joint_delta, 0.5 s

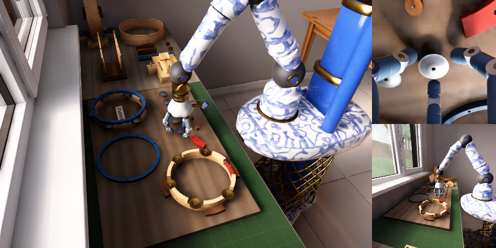R joints 11 26 5 121 -3 33 -50, 445 -45 39, 0 0 -100, 69 72 1, 47, tips 0 -31 147, 27 15 147, -27 16 147. Torso joints 443. Base. Camera 667 697 758, -23 -71 -67, -95 30 1

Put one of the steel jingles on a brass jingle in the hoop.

R498501499501499497502488t500506500i495498500m505497500 B500500500
